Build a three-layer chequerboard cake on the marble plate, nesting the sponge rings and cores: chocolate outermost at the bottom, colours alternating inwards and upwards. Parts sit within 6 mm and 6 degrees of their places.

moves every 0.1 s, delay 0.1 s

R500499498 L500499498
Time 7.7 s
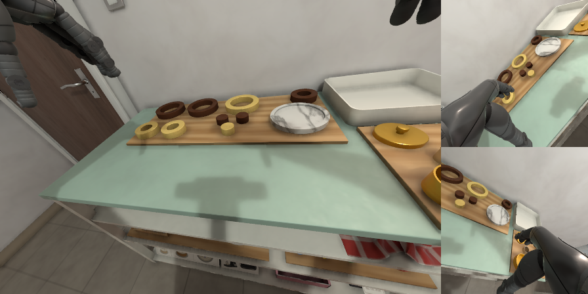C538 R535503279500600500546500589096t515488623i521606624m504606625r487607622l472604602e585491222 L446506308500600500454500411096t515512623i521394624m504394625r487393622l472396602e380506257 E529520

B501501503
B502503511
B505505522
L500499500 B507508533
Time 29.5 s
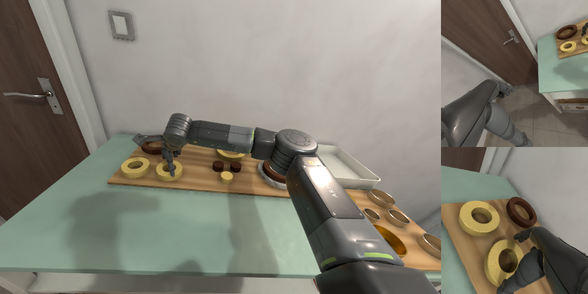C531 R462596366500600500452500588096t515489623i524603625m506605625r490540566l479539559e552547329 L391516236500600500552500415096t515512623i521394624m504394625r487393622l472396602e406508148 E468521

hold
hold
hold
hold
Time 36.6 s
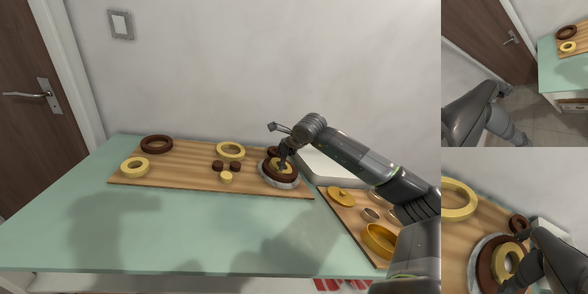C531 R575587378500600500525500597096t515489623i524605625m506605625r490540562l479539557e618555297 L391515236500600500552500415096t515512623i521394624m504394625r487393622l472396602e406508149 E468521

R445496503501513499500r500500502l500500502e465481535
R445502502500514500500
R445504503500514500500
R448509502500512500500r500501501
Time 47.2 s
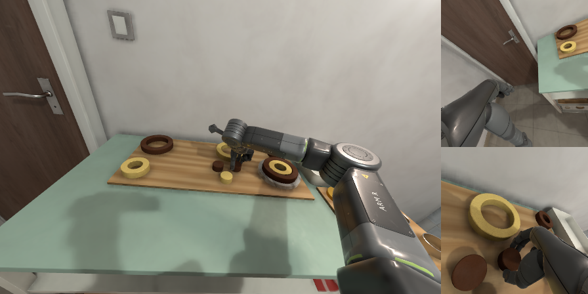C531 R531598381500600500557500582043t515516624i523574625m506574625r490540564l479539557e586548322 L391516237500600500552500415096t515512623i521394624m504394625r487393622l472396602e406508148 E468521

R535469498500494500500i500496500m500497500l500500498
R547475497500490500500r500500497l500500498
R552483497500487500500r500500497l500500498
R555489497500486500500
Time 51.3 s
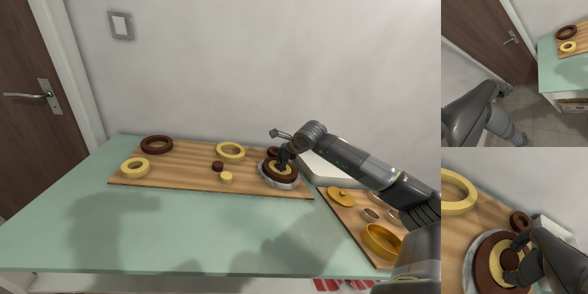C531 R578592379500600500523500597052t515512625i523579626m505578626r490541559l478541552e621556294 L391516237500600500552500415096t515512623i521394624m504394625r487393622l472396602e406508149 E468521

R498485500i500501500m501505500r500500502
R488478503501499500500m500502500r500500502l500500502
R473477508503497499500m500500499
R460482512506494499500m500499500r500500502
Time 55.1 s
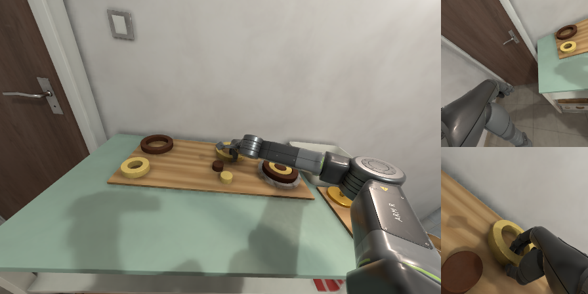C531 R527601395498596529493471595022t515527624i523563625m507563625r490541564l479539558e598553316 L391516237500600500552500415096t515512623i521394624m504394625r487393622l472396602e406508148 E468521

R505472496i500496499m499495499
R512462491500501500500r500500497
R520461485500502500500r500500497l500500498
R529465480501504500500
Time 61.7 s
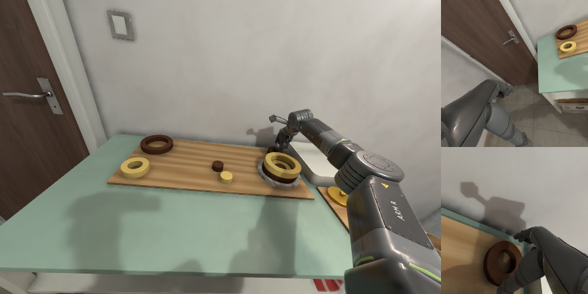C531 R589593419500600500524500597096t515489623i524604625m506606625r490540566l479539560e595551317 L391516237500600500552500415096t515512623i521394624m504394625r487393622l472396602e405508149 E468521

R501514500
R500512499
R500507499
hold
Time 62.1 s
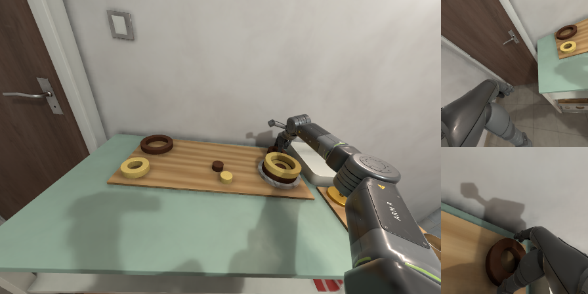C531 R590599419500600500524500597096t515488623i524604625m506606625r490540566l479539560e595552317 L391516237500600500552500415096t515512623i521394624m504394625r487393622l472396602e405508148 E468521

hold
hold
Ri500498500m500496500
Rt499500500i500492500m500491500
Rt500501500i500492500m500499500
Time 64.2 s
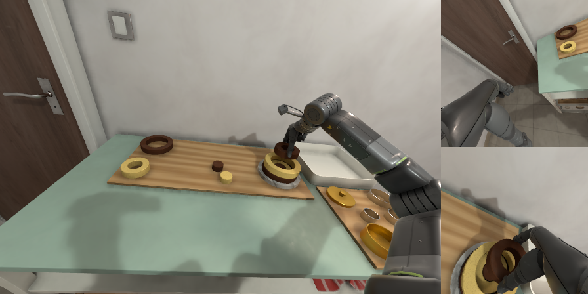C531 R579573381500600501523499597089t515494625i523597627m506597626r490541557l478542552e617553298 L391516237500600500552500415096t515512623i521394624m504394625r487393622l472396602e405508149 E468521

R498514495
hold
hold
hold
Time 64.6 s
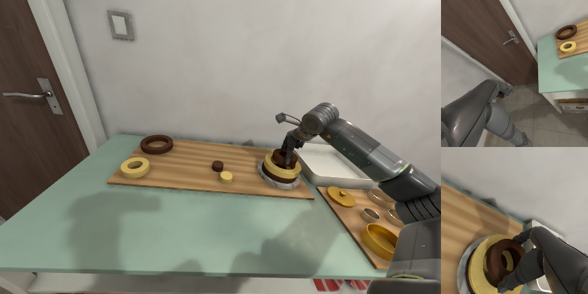C531 R579578379500600500523500597088t515494625i523597627m506597626r490541557l478542552e619554295 L391516237500600500552500415096t515512623i521394624m504394625r487393622l472396602e405508149 E468521

hold
Rt499505501i501500499m500499500r500501500
R499499500
hold
hold
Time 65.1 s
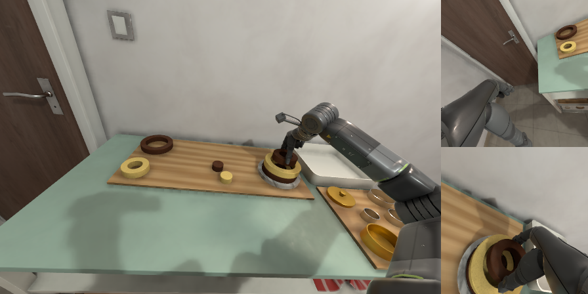C531 R579578379499600500523501597087t514495625i524597627m506596626r490542557l478542552e619554296 L391516237500600500552500415096t515512623i521394624m504394625r487393622l472396602e405508149 E468521

hold
R499502499
R499506498
R500509498
R500510499
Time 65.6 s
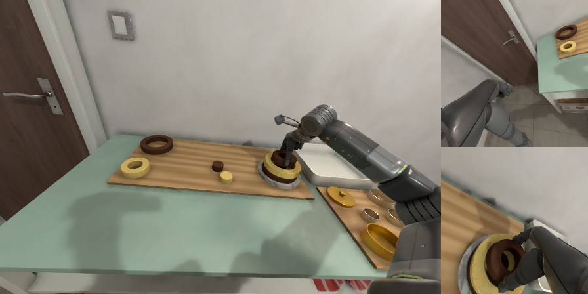C531 R578581379500600499523501597087t514495625i524596627m506596626r490542558l478542552e619555295 L391516237500600500552500415096t515512623i521394624m504394625r487393622l472396602e405508149 E468521

R500508500
R500506500
R499503499
hold
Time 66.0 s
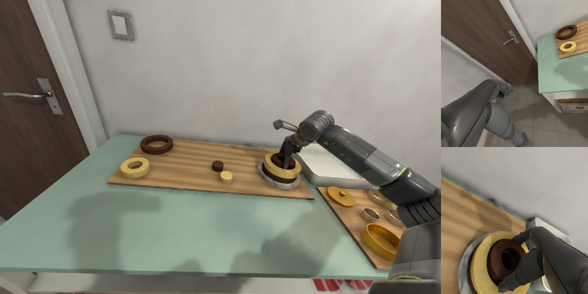C531 R579584379499600500523501597086t514495625i524596627m506596626r490542558l478542552e620555294 L391516237500600500552500415096t515512623i521394624m504394625r487393622l472396602e405508149 E468521

Rt502504501
hold
Rt501503501
Rt500501500
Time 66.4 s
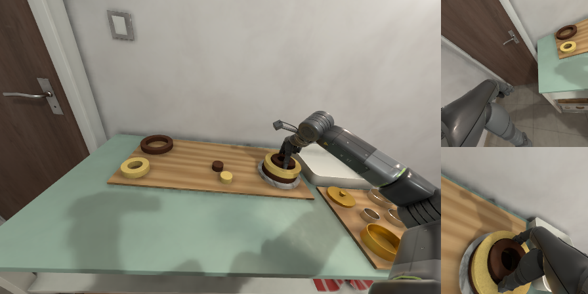C531 R579585379499600500523501597086t515495625i524596627m506596626r490542558l478542552e620555294 L391516237500600500552500415096t515512623i521394624m504394625r487393622l472396602e405508149 E468521

R500498500t499500500m500501500
Rt499499500i500502500m500502500
Rt499499500i500503499m500503500
R499498499t500498499i500505499m500505500r500500501l500499501
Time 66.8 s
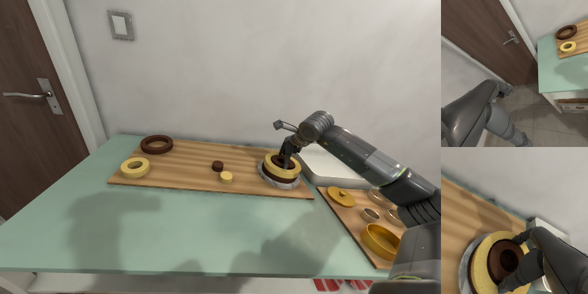C531 R579584379499600500523501597088t515494625i524595627m506597626r490542558l478542552e620555294 L391516237500600500552500415096t515512623i521394624m504394625r487393622l472396602e405508149 E468521

Rt500497499i500506498m500507500r500500503l501498503
Rt501497499r500500504l500499502
R499497499i500504499r500500504l501498503
R494492498t500498499i500503499r500500503l501498503
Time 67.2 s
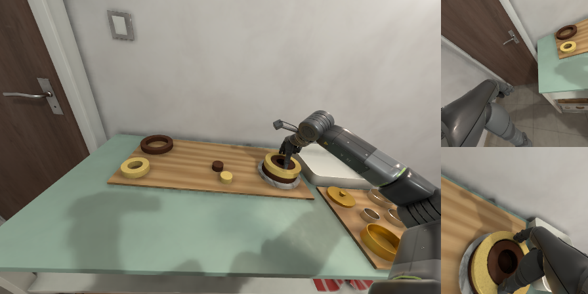C531 R579584379499600500523501597096t515491624i524602625m506604626r490542561l478540555e620555294 L391516237500600500552500415096t515512623i521394624m504394625r487393622l472396602e405508149 E468521

R485486496
R469487491500499500500t500499500r500500502l500500502
R456492487500498500500i500503499
R448497485500497499500m500501500l500500501e485490518
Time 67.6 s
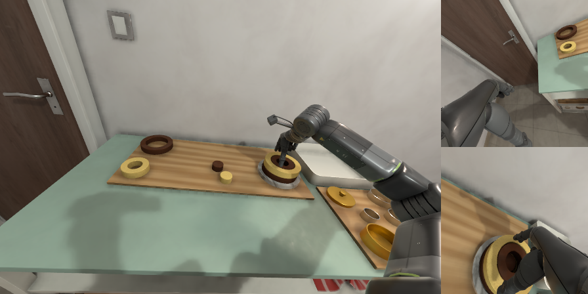C531 R572580377499600500523500597096t515489623i524601626m506605626r490542563l479538557e618554297 L391516237500600500552500415096t515512623i521394624m504394625r487393622l472396602e405508149 E468521

R445499485500497499500r500499501l500500501e482487519 Le501499499
R445502484500497500500e480487521
R446504484500497500500r500499501l500501501e477489522
R446507485500497500500r500499501e474488522
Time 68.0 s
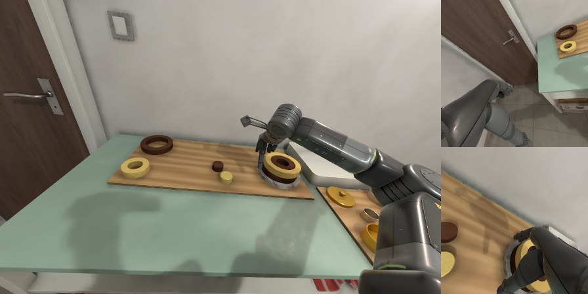C531 R546581370500600500518500598096t515489623i524603625m506605626r490541565l478538559e610549305 L391516237500600500552500415096t515512623i521394624m504394625r487393622l472396602e406508149 E468521

R448510485500497500500
R452514486
R458519487500498501500
R471521491
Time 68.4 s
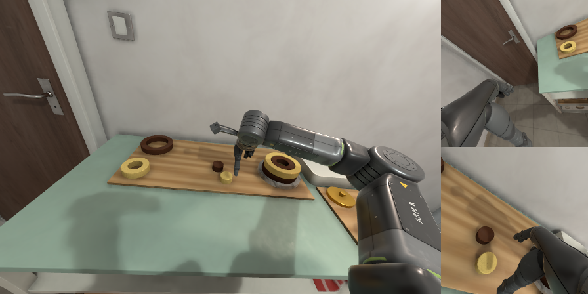C531 R525586364501600500515500599096t515489623i524603625m506605626r490540566l478539559e598545315 L391516237500600500552500415096t515512623i521394624m504394625r487393622l472396602e406508149 E468521

R485519495
R495512498
hold
hold
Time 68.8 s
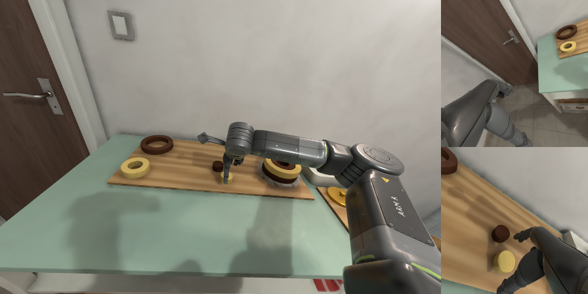C531 R519593362500600500514500599096t515489623i524603625m506605626r490540566l478539559e593546318 L391516237500600500552500415096t515512623i521394624m504394625r487393622l472396602e406508149 E468521

hold
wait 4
R501498499
hold
hold
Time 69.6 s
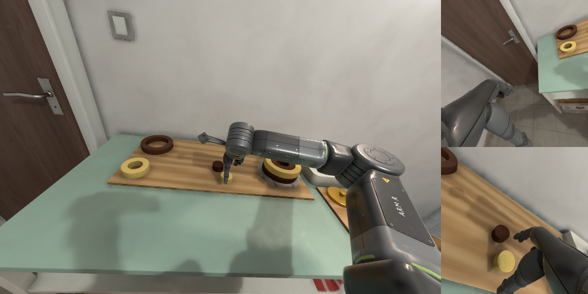C531 R519593362500600500514500599096t515489623i524603625m506605626r490540566l478539559e593546318 L391516237500600500552500415096t515512623i521394624m504394625r487393622l472396602e406508149 E468521

hold
R501503500t500505501i500495500m500495499
R501507500500500499500t500510501i500490500m500490499
R501510500t500512501i500490500m500489500
R500511499500500500500t500512500m500487500
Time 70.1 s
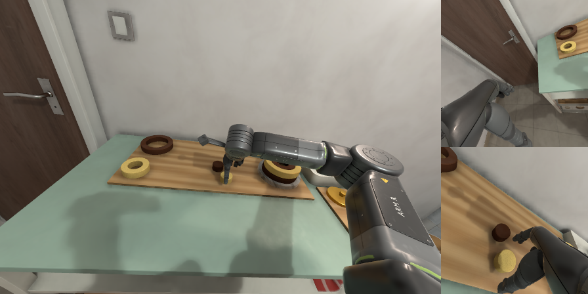C531 R519595362501600500514500599086t515496625i523595627m506598625r490540566l478539559e593547319 L391516237500600500552500415096t515512623i521394624m504394625r487393622l472396602e406508149 E468521

R500511499t500511500i500493499m500488500
R500509499t500511500i500490500m500488500
Rt500512500i500489500m500488500
Rt500510500i500489500m500488500
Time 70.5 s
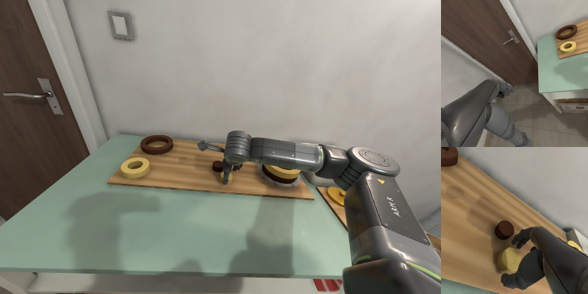C531 R519600362500600500514500599060t515510625i523585626m506583625r490540566l478539559e593548319 L391516237500600500552500415096t515512623i521394624m504394625r487393622l472396602e406508149 E468521

R501499499t500509500i500488500m500490500
Rt500507500i500495500m500495500
Rt500498500m500499500
Rt500503499i500499499m500498499r500500499l501500499
Rt500506499i500497499m500497499r500500497l501500497
R501500499
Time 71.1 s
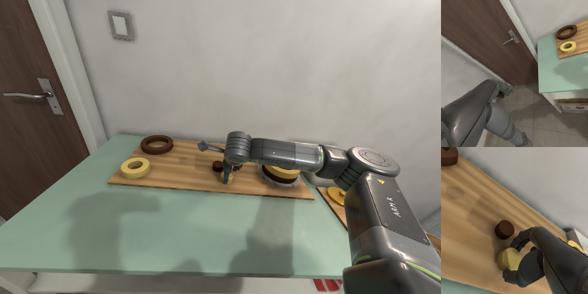C531 R519600362500600500514500599045t515516625i524575626m506575626r490540566l478539559e593549319 L391516237500600500552500415096t515512623i521394624m504394625r487393622l472396602e406508149 E468521

Rt500508499i500496500m500496499r500500497
Rm500495499r500500497l501500498
Rl501501498
Rr500500497l500501498
R500494499l500500498
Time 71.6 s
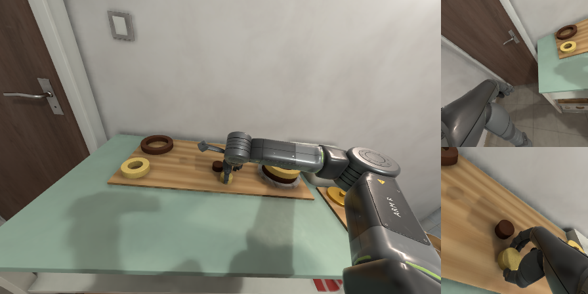C531 R519600362500600500514500599041t515518624i524574625m506574625r490540561l479539555e593549319 L391516237500600500552500415096t515512623i521394624m504394625r487393622l472396602e406508149 E468521

R501483500e500492499
R506470501t501507499r500501498l500501498e504488496
R514460503
R525458506500501500500
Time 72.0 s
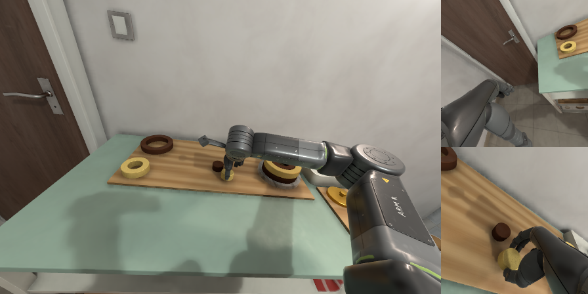C531 R520593362501600500514500599040t515518624i524573625m506573625r490540559l479540553e594546318 L391516237500600500552500415096t515512623i521394624m504394625r487393622l472396602e406508148 E468521

R536462509i499497499r500502499
R544469511500502500500
R549475513500503500500
R551483514500503500500
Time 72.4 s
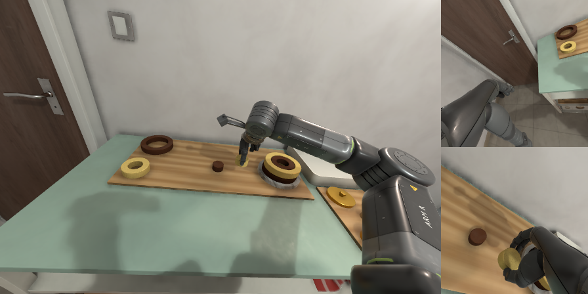C531 R534578366500600500515500599039t516519624i523573625m506573625r490542557l478541552e602545312 L391516237500600500552500415096t515512623i521394624m504394625r487393622l472396602e406508149 E468521

R552488514500503500500
R552492514500503500500
R552496514
R551502513500502499500
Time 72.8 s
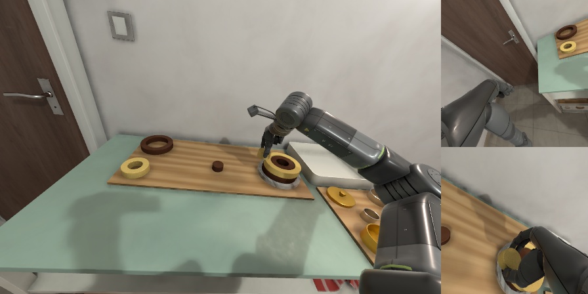C531 R556572373500600499520501598039t516519624i523573625m506572625r490543557l478541552e612549304 L391516237500600500552500415096t515512623i521394624m504394625r487393622l472396602e406508149 E468521

R547508512500502500500
R537512509501502500500
R525515506
R512512503
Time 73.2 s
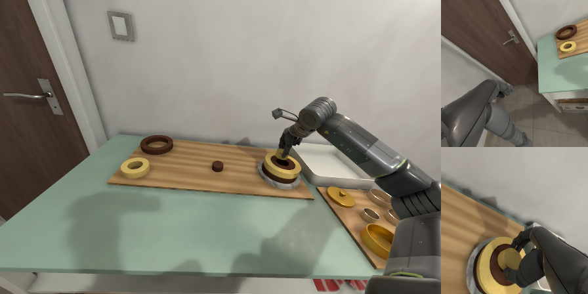C531 R575576378500600499522501598039t516519624i523573625m506572625r490543557l478541552e618554297 L391516237500600500552500415096t515512623i521394624m504394625r487393622l472396602e405508149 E468521

R504505501
hold
hold
hold
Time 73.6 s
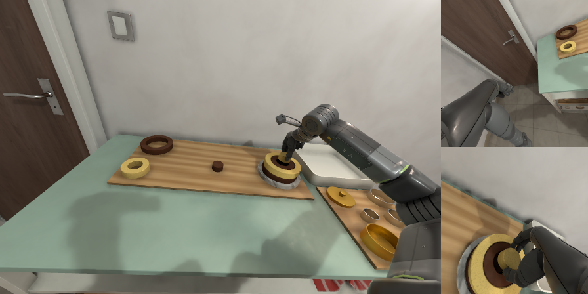C531 R579579379500600500523500597039t516519624i523573625m506572625r490543557l478541552e619555295 L391516237500600500552500415096t515512623i521394624m504394625r487393622l472396602e406508149 E468521

Rt500506499i500496500m500496499
hold
R498498499
hold
hold
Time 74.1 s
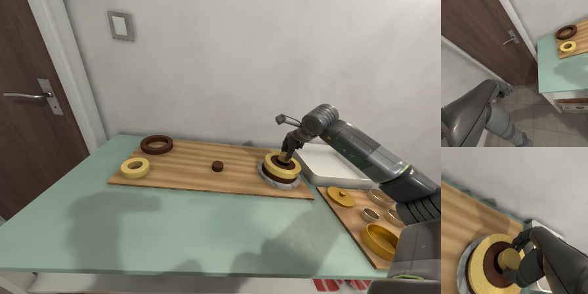C531 R579579379500600500523500597038t515519624i523572625m507572625r490543557l478541552e619555295 L391516237500600500552500415096t515512623i521394624m504394625r487393622l472396602e405508149 E468521

hold
R500503500
R500507499
R500510499
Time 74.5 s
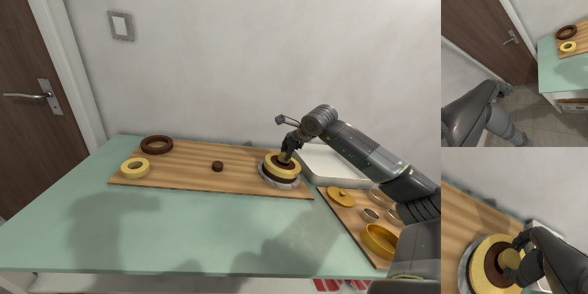C531 R579580379500600500523500597038t515519624i523572625m507572625r490543557l478541552e619555295 L391516237500600500552500415096t515512623i521394624m504394625r487393622l472396602e406508149 E468521

R500510499
R499509499
R499507499
R499504499
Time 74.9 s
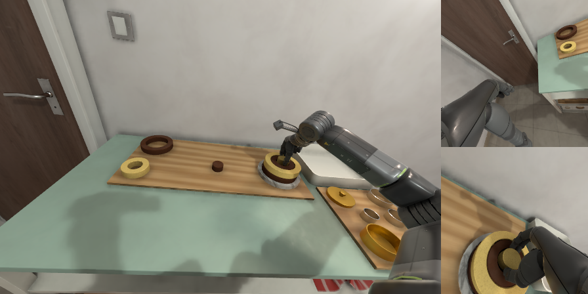C531 R579584379500600500523500597038t515519624i523572625m507572625r490543557l478541552e620556294 L391516237500600500552500415096t515512623i521394624m504394625r487393622l472396602e405508149 E468521

hold
R500499500
hold
Rt500505500i500498500m500498500
Rt500502500i500499500m500499500
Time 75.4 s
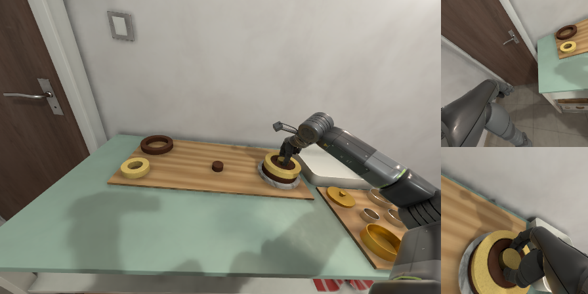C531 R579585379500600500523500597038t515519624i523571625m507571625r490543557l478541552e620556294 L391516237500600500552500415096t515512623i521394624m504394625r487393622l472396602e406508149 E468521

R500498499t500499500i500501500m500501500
Rt500499500i500502500m500502500
Rt500498500i500503500m500502500
Rt500498500i500503500m500503500
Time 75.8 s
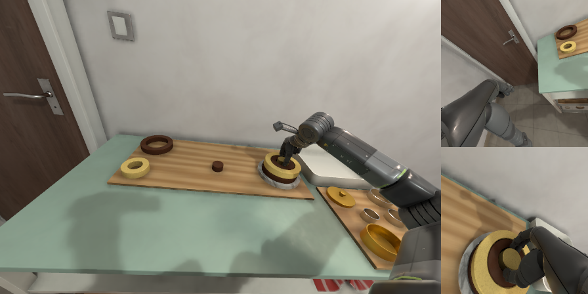C531 R579585379500600500523500597041t515517624i523573625m507573625r490543557l478541552e620556294 L391516237500600500552500415096t515512623i521394624m504394625r487393622l472396602e405508149 E468521

Rt500495500i500507500m500506500r500499501l500500501
Rt500493500i500508500m500509500r500498504
R499497500i500507500r500499504l501497503
R496490500t500497500r500499503l501498505
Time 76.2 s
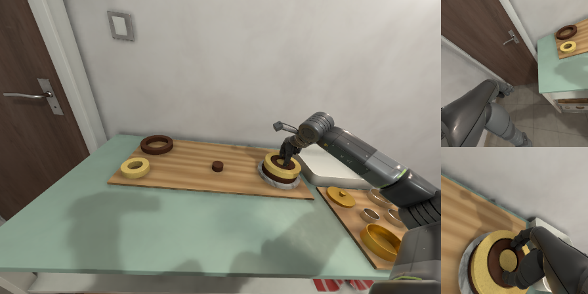C531 R579585379500600500523500597054t515512624i524581626m507581625r490541560l478541553e620556294 L391516237500600500552500415096t515512623i521394624m504394625r487393622l472396602e406508149 E468521

R490482501r500500502
R474481503501498500500r500500502
R459484505501496499500r500500502l500500502
R449489506502494499500r500500502e479485524 Le501500500
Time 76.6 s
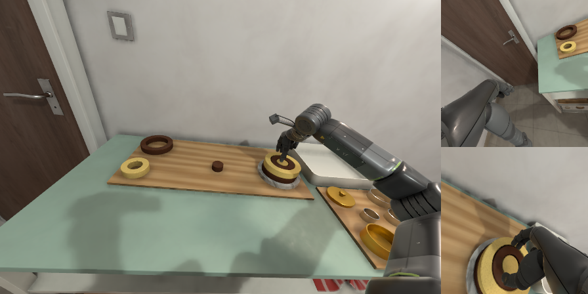C531 R571579380500600501521499598058t515510624i524583626m507583625r490541563l479539558e618554297 L391516237500600500552500415096t515512623i521394624m504394625r487393622l472396602e405508149 E468521

R446492507503494499500r500500502e477483523
R446493506503493500500r500500502l500500501
R446495506503492500500
R447496506504492500500
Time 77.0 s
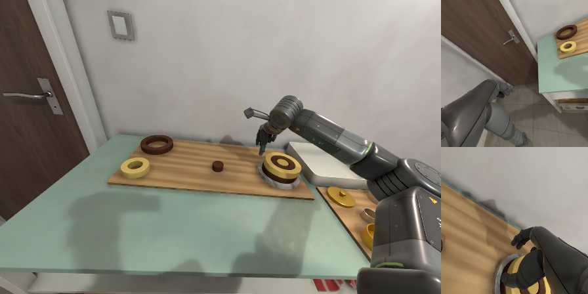C531 R549576383501600504511496599058t515510624i524583626m507583625r490541565l479539559e608547307 L391516237500600500552500415096t515512623i521394624m504394625r487393622l472396602e406508148 E468521

R446497507504491500500
R446498506504491500500
R446499506504491501500
R447499506505490501500e468491516
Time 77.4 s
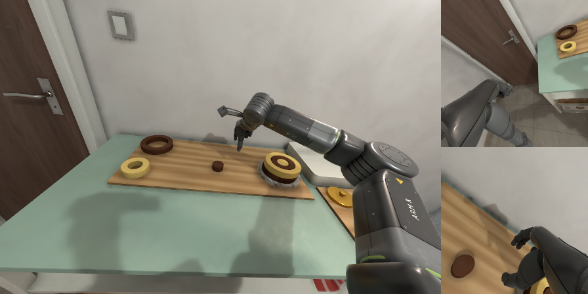C531 R525575386501600510498490599058t515510624i524583626m507583625r490541566l479539560e595543316 L391516237500600500552500415096t515512623i521394624m504394625r487393622l472396602e406508148 E468521

R447500506505490501500
R448500505505491501500
R447501505504491501500
R447502506504490501500
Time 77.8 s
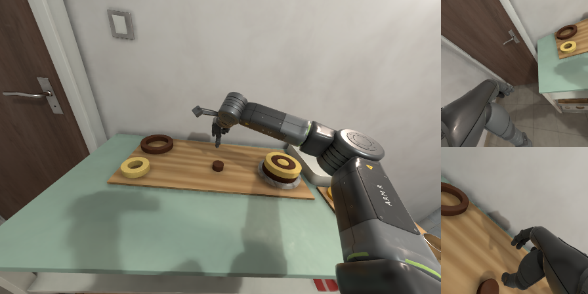C531 R503575389498599516484484597058t515510624i524583626m507583625r490541566l479539560e581540323 L391515236500600500552500415096t515512623i521394624m504394625r487393622l472396602e406508148 E468521

R447503506505490501500
R448504506505491502500
R448505506504491502500
R448506507504492502500
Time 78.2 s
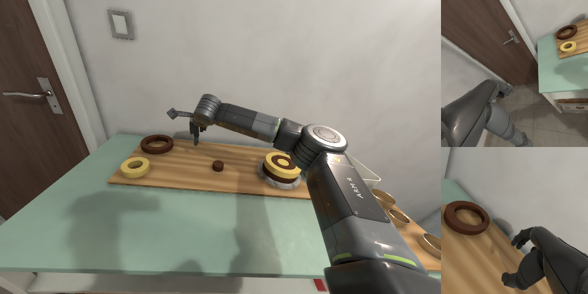C531 R479577392494598521471478593058t515510624i524583626m507583625r490541566l479539560e565541327 L391516236500600500552500415096t515512623i521394624m504394625r487393622l472396602e406508148 E468521

R449508507504493502500
R449510507503493501500
R450512506503493501500
R455516506503495502500
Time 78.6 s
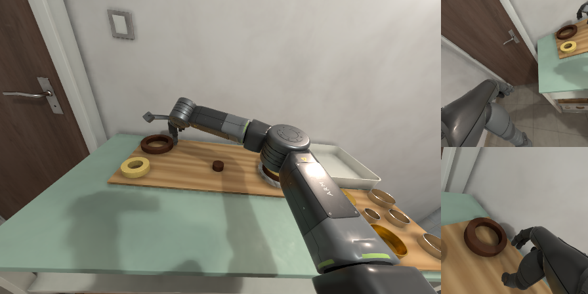C531 R459581395490597524462475589058t515510624i524583626m507583625r490541566l479539560e546544328 L391516236500600500552500415096t515512623i521394624m504394625r487393622l472396602e406508148 E468521

R461519505502496502500
R474520504502498501500
R487517502
R497510501501500501500
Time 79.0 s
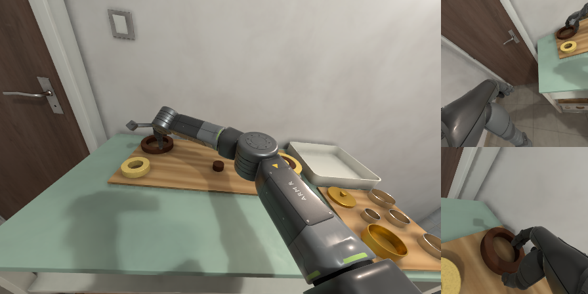C531 R442590397488596526457472586058t515510624i524583626m507583625r490541566l479539560e529549325 L391516236500600500552500415096t515512623i521394624m504394625r487393622l472396602e407508148 E468521

R500503500
hold
hold
hold
hold
